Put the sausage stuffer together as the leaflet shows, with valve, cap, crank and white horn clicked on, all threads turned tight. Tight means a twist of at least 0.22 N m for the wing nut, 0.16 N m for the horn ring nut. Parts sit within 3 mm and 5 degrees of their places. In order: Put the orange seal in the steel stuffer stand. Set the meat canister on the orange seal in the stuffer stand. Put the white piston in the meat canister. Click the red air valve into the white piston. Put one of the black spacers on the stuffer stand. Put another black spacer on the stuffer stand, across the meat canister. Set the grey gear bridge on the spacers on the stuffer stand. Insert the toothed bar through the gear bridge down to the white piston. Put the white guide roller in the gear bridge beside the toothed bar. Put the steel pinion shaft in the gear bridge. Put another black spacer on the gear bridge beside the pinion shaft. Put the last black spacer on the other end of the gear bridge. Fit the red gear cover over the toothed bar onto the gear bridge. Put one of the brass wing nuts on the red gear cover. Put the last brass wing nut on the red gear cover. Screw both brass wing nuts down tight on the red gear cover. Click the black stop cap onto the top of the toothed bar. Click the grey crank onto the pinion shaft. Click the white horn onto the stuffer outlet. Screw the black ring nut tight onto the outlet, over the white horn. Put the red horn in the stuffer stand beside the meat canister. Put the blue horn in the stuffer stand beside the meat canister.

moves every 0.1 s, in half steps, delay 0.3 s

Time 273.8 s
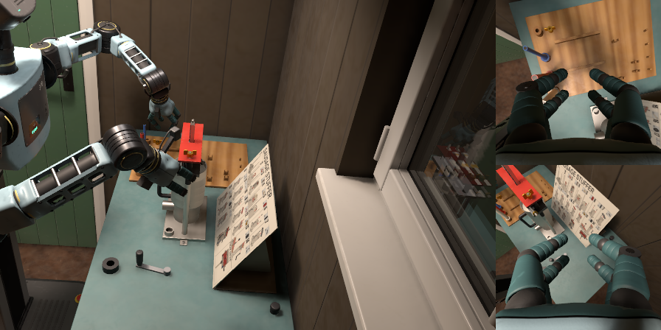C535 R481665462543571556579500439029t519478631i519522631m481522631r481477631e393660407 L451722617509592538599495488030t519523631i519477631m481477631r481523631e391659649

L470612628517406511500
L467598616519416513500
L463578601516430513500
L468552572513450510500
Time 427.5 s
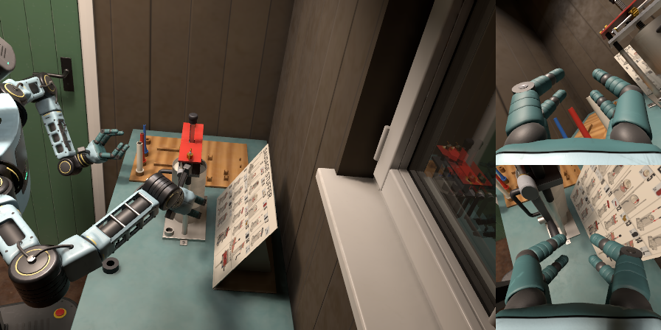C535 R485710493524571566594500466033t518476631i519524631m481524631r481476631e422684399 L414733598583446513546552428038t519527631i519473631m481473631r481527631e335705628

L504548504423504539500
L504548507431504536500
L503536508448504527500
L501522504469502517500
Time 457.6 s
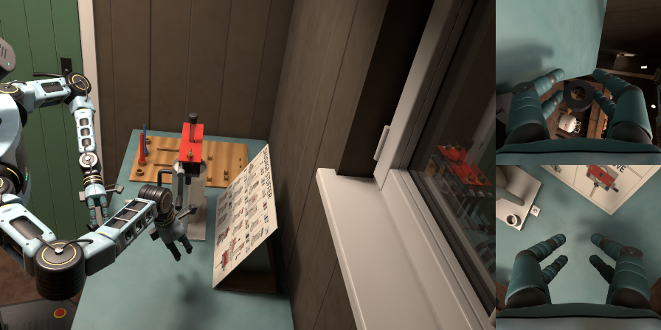C535 R481743484528594520557500418034t519475631i519525631m481525631r481475631e429686406 L417758516536542417520409463039t519528631i519473631m481471631r481530631e368699622

L488500535470450571500r500485497
L490500535470450571500m500514497
L489500534468450570500r500484497
L490502535468450570500r500484496
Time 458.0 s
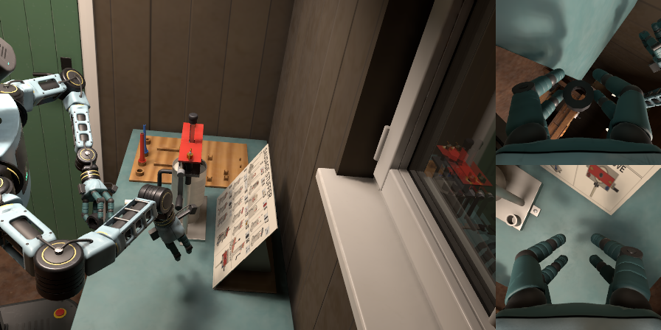C535 R481743484528594520557500418034t519475631i519525631m481525631r481475631e429686406 L415758522541544420563423489039t519528631i519473631m481471631r481530631e362697625

L489502537468450570500m500515497
L489504537468448570500r500484496
L489504537467448568500r500483496
L490504535468446567500
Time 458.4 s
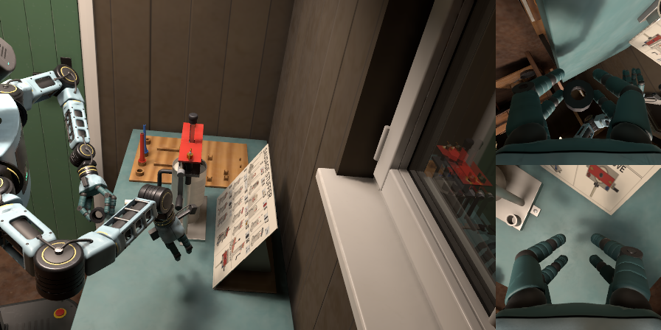C535 R481743484528594520557500418034t519475631i519525631m481525631r481475631e429686406 L414758528545547424586455524039t519528631i519473631m481471631r481529631e356696627

L490506535467446565500m500516496
L492506537467446565500
L493508538468444564500m500517496
L496508538468442564500r500482495
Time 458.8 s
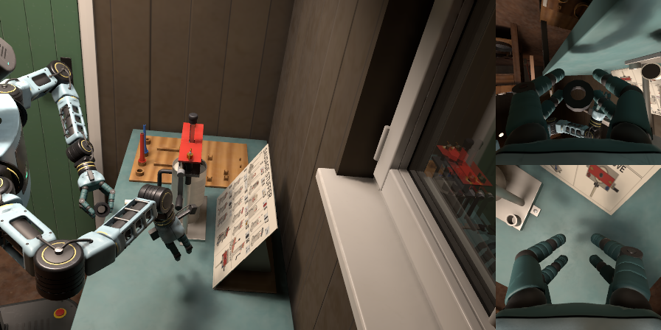C535 R481743484528594520557500418034t519475631i519525631m481525631r481475631e429686406 L413759534548552429583497555039t519528631i519473631m481471631r481529631e350693629

L498510537470442563500
L500510537470440563500m500518496
L507510535472440560500
L517510531477442555500r500482495
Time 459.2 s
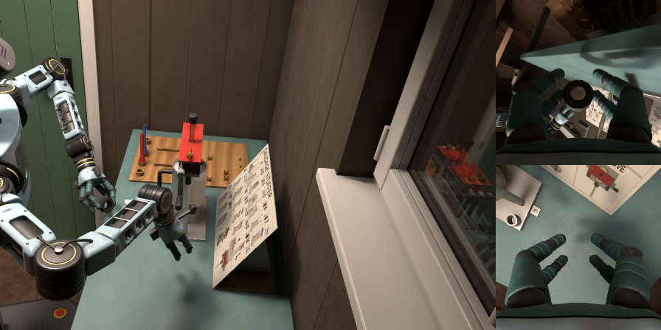C535 R481743484528594520557500418034t519475631i519525631m481525631r481475631e429686406 L412760541550557435555537575039t519528631i519473631m481471631r481529631e345691630

L533508524482454544500m500519495r500481495
L543504517489468531500
L535502510
Lm500520495
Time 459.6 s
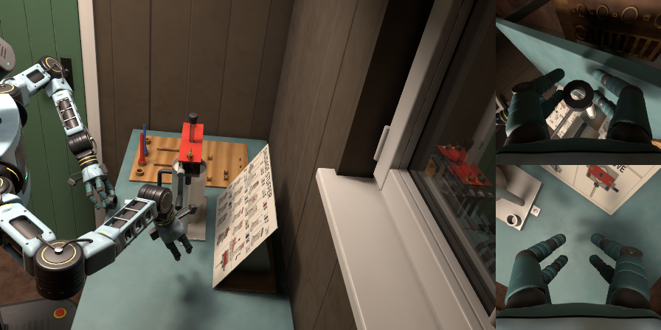C535 R480743484528594520557500418034t519475631i519525631m481525631r481475631e429686406 L414762547550565443511561578039t519528631i519473631m481471631r481529631e343691630

L506498500
Lr500480494
hold
Lm500521494
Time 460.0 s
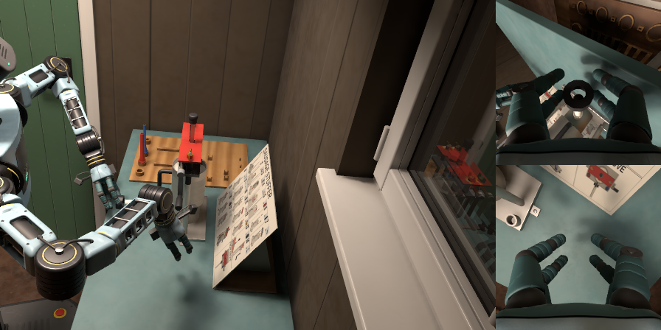C535 R481743484528594520557500418034t519475631i519525631m481525631r481475631e429686406 L419763548549568445496564577039t519528631i519473631m481471631r481529631e348690630

hold
L499500501
L503502500500498497500r500479494
L511500500m500522494
L518500501
L524498501500500500500
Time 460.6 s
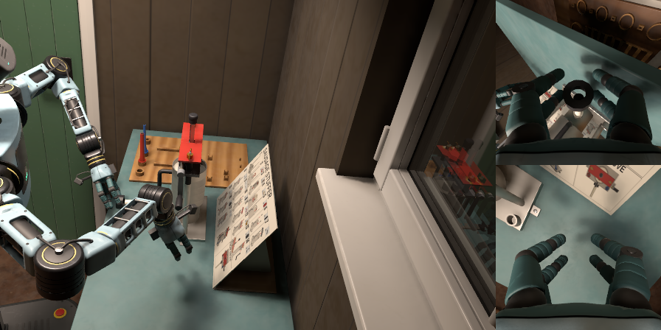C535 R481743484528594520557500418034t519475631i519525631m481525631r481475631e429686406 L419763548549568446497564577039t519528631i519473631m481471631r481529631e348689629

L520498500
Lm500523494r500478494
hold
Lm500523493r500478493
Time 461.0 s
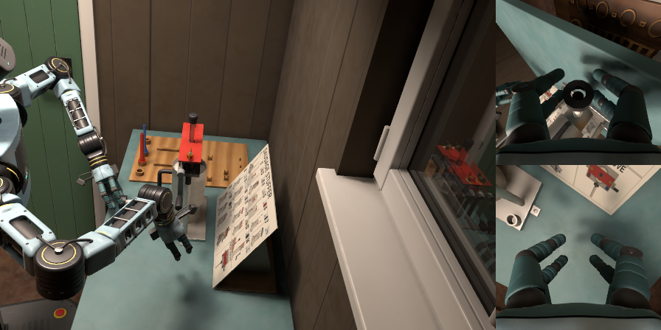C535 R481743484528594520557500418034t519475631i519525631m481525631r481475631e429686406 L422763549550567446497564577039t519528631i519473631m481471631r481529631e350690629

hold
Lm500524493r500477493
hold
L500502500
L501502499
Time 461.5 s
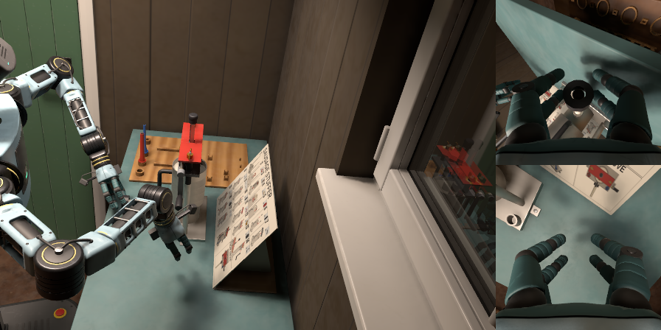C535 R481743484528594520557500418034t519475631i519525631m481525631r481475631e429686406 L424763549550567446497564577039t519528631i519473631m481471631r481529631e351689629

L507502499
L513500498r500476492
L518500501m500525492
L518498501
L511498500
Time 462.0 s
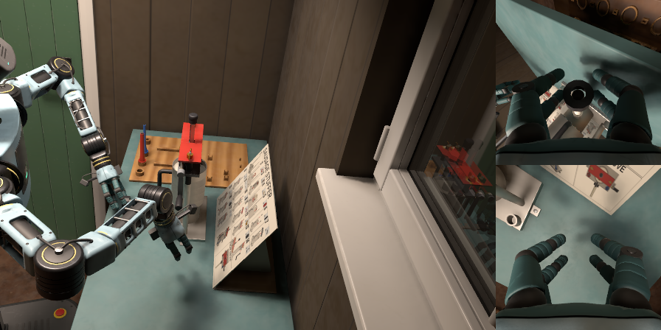C535 R481743484528594520557500418034t519475631i519525631m481525631r481475631e429686406 L424764548550567446497564577039t519528631i519473631m481471631r481529631e352690629

L506498500
Lr500475492
Lm500526492
hold
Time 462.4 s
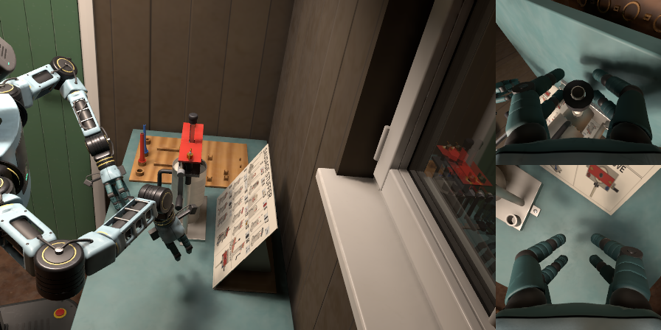C535 R481743484528594520557500418034t519475631i519525631m481525631r481475631e429686406 L427764549550567446496564577039t519528631i519473631m481471631r481529631e355689628

hold
L521500501508500500500m500526491
L544498501517500500500
L565498502523500500500m500527491r500474491
L574496502527498501500
L576496502528498500500
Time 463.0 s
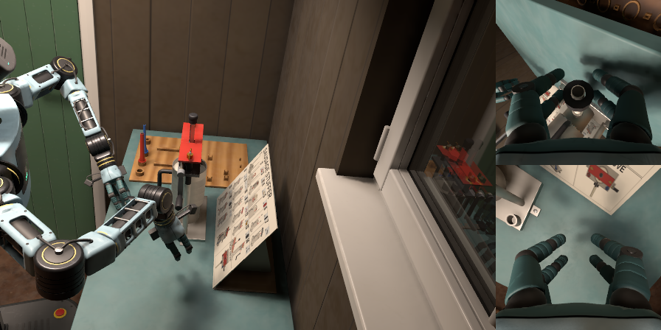C535 R481743484528594520557500418034t519475631i519525631m481525631r481475631e429686406 L428764549550568446496563577039t519528631i519473631m481471631r481529631e356689628

L576496502530498498500
L571496502528498500500m500527491r500473491
L565496502525498500500
L551496502m500528491
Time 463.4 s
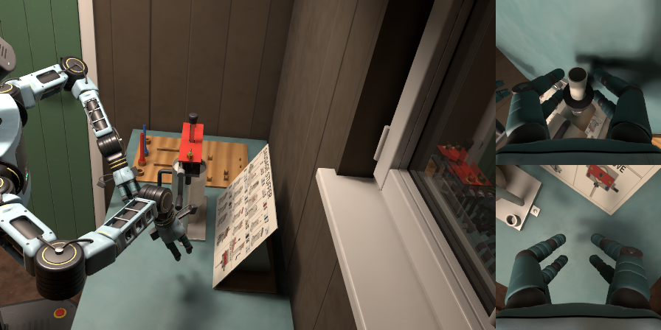C535 R481743484528594520557500418034t519475631i519525631m481525631r481475631e429686406 L440764549550575457496552585039t519528631i519473631m481471631r481529631e368685623

L538496501510500498500
L521496501504500499500
Lm500528490r500472490
hold
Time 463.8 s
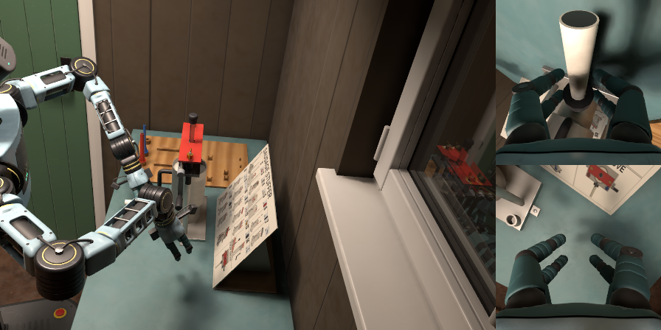C535 R481743484528594520557500418034t519475631i519525631m481525631r481475631e429686406 L451764550550581468495539592039t519528631i519473631m481471631r481529631e378682617

hold
L506498500517500500500
L506498500531500500500m500528490r500471490
L506498500544500501500
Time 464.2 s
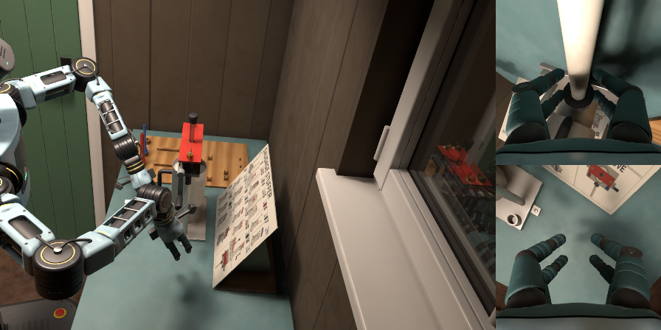C535 R480742484528594520557500418034t519475631i519525631m481525631r481475631e429686406 L453763550550581469495538593039t519528631i519473631m481472631r481529631e380681615

L506498500550500501500
L506498500550500501500r500470490
L506498500547500501500m500529490
L506498500533500501500r500470489
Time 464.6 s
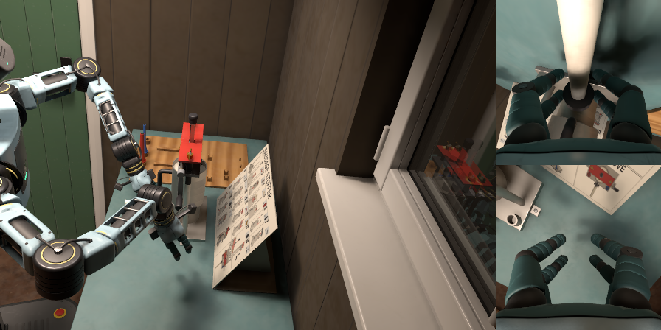C535 R480743484528594520557500418034t519475631i519525631m481525631r481475631e429686406 L453764550549585480495525597039t519528631i519473631m481472631r481529631e383679612

hold
hold
Lr500469489
hold
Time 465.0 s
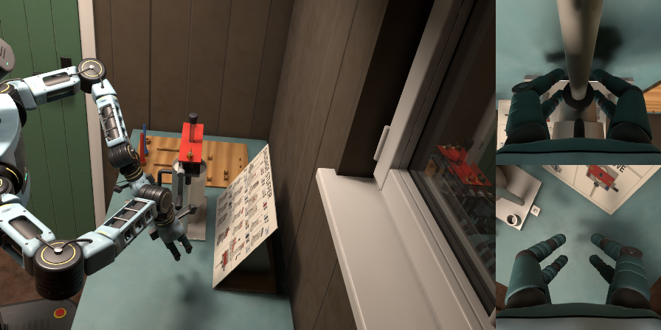C535 R480743484528594520557500418034t519475631i519525631m481525631r481475631e429686406 L453764551548588503495500600039t519528631i519473631m481472631r481529631e390676604

hold
Lt500504500i500495500m500525492r500473491
Lm500524492r500474491
Lm500523492
Lt500502500r500475491
Lm500522493
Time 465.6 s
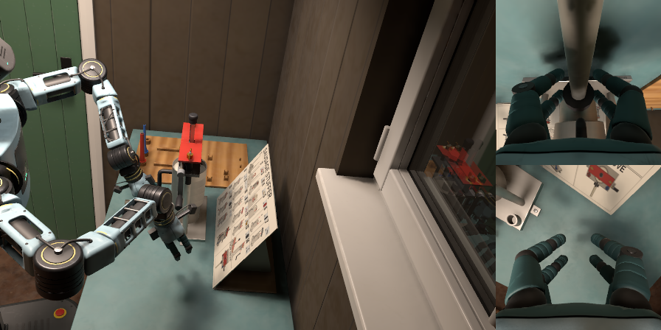C535 R480743484528594520557500418034t519475631i519525631m481525631r481475631e429686406 L453764551548588505495497600040t519528631i519472631m481472631r481529631e391676603

Lr500476491
L506488511499500499500m500521493r500477492
L506470528497500500500
L506472534494500500500m500520494r500478493
L504494521r500482494
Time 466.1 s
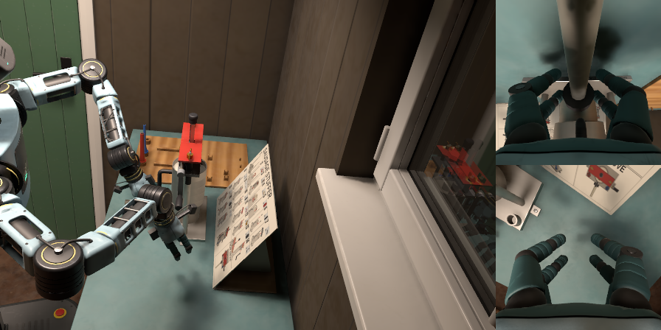C535 R480743484528594520557500418034t519475631i519525631m481525631r481475631e429686406 L453764551548588505495497600048t519532631i519468631m481471631r481529631e391676603

L500524514r500489496
L500548517r500496499
L499554501r500499501e518528484
L500552466501496504500m500525495r500502503e535528461
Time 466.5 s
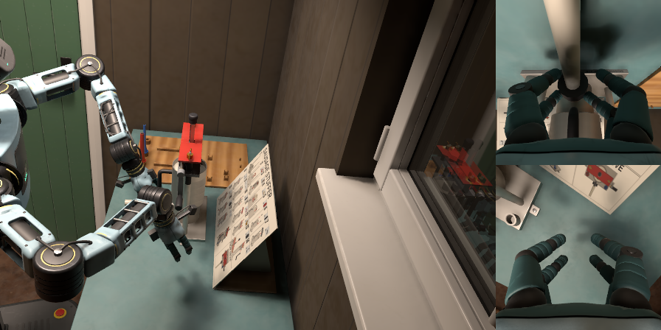C535 R480743483528594520557501418034t519475631i519525631m481525631r481475631e429686406 L454760553548588502497499600048t519532631i519468631m481467630r481515627e388674606

L501538453r500504504e539518452
L502496466m500526495r500499501
L497460483m500516496r500496500
L494444486m500509498
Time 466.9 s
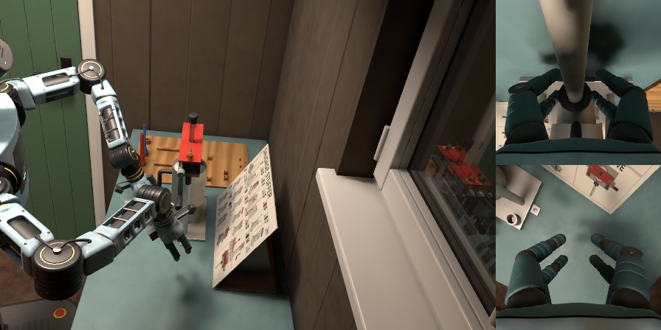C535 R480743484528594520557500418034t519475631i519525631m481525631r481475631e430686406 L454766551549587503495500600048t519532631i519468631m481471630r481527630e390677604

L496444504m500507498
L496462541m500504499r500484498
L495492557m500499500r500482497
L498522540m500495501r500488497
